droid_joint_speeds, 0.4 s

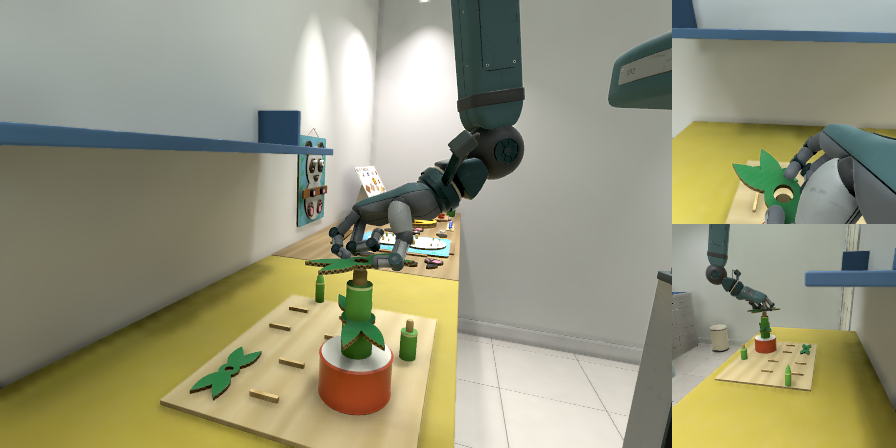R joints -5 68 122 -62 54, 533 80 186, 36 52 -78, 82 -57 0, 20, tips 17 22 107, 17 70 108, 7 45 64. Torso joints 898. Camera 563 521 324, 0 -98 -19, -100 -1 4

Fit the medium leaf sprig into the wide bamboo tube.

[0.00, 0.04, -0.03, -0.01, 0.00, 0.95, 0.000, 0.000, 0.000, 0.000, 0.000, 0.000, 0.000, 0.000, 0.000, 0.000]
